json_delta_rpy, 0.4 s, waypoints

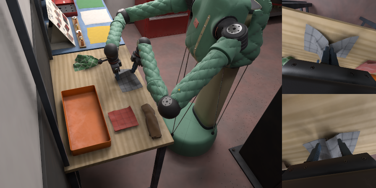R 687 -31 908, -15 0 -99, 0 -100 0, 55. L 570 -33 926, 30 0 -96, 0 100 0, 4. Base. Camera 967 1176 2011, -25 -65 -72, -95 31 5

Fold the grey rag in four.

{"right": {"position": {"x": 0.2, "y": -0.3, "z": -0.5}, "rotation": {"roll": 0.3, "pitch": -0.2, "yaw": 0.3}}, "left": {"position": {"x": 1.2, "y": -0.1, "z": 16.5}, "rotation": {"roll": -0.1, "pitch": -2.5, "yaw": 0.0}, "grip": 0.00}}
